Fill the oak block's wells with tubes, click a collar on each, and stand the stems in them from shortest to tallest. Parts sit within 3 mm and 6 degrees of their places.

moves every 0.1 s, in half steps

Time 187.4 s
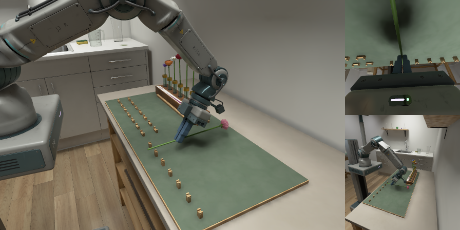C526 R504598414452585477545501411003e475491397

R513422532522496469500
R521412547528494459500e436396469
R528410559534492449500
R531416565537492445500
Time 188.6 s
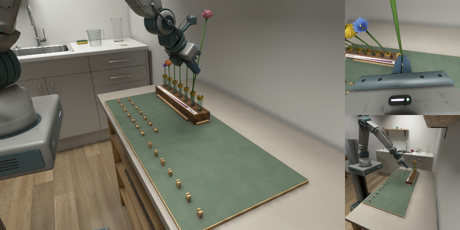C526 R524553457553571546564502423003e441450389

R536480578523494466500
R523504550516498478500
R511512522508500488500
R503508505
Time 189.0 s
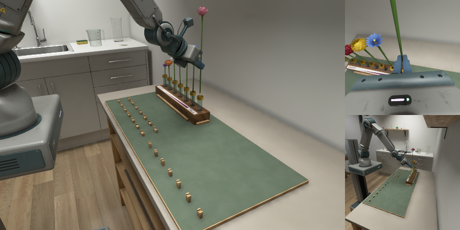C526 R528553467561558553566500424003e445453397

hold
hold
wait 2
R500508500500498500509
R500516500
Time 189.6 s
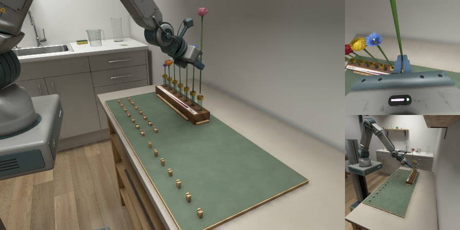C526 R528553467561558554566500425004e446454398

R502526500
R500534500
R500546502
R500556500
